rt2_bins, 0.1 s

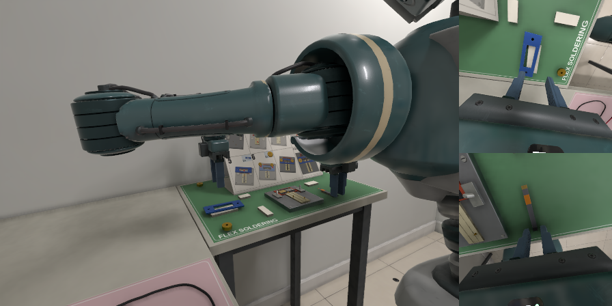R 318 -37 875, 0 0 -100, 16 -99 0, 21. L 350 343 956, -1 0 -100, -100 -8 1, 42. Base. Camera -232 440 1161, 95 -22 -21, -24 -97 -6

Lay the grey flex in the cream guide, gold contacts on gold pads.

0 128 128 128 128 128 128 206 128 128 128 128 128 128 157 128 128 128
